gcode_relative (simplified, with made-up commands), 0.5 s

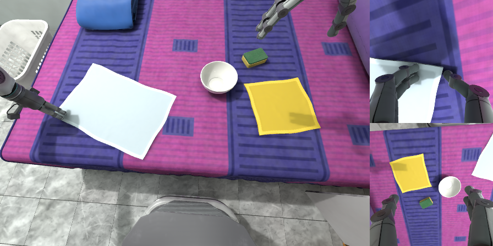R 646 -204 350, 0 0 -100, 0 100 0, 126, tips 0 -75 146, 12 74 147, -12 74 147. L 560 587 18, -2 -6 -100, 31 95 -6, 47, tips 0 33 145, 12 -32 146, -12 -32 146. Camera 331 7 599, 34 5 -94, 6 -100 -3

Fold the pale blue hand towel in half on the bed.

T1 G91 G1 X0.0 Y-0.1 Z0.0
T2 G91 G1 X-1.7 Y-6.7 Z-0.3 A0.0 B0.0 C0.0 S32.7
T2 M100 (thumb) 0.0 -4.1 -0.1
T2 M100 (index) 0.0 7.0 0.0
T2 M100 (middle) 0.0 7.1 0.0
